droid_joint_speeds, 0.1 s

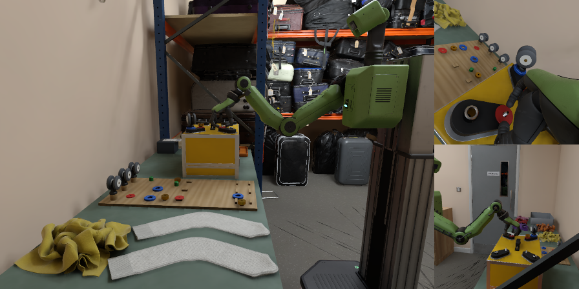R joints 52 -9 86 -102 -9, 661 -67 215, 0 0 -100, 97 25 0, 18, tips 16 21 107, 18 62 108, 6 45 65, -10 42 57. Torso joints 674. Base. Camera 633 1138 391, 4 -98 -20, -100 -4 0

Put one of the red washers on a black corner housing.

[0.00, 0.00, 0.00, 0.00, 0.00, 0.82, 0.002, -0.021, 0.012, 0.000, 0.025, 0.005, 0.000, 0.000, 0.000, 0.000, 0.000, 0.000, 0.000, 0.000, 0.000, 0.00]
